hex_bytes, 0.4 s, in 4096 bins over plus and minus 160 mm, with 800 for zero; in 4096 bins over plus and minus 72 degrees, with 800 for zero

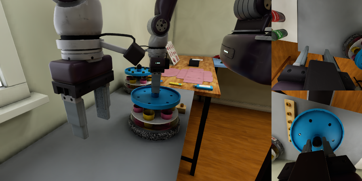R 77 200 519, 1 100 1, -5 1 -100, 39. L -85 159 232, 0 100 0, 43 0 90, 55. Base. Camera 370, 0 38 93, 100 1 0

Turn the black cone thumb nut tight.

7FD8098027FA7FE7FAB698008008008008008006A6800800800
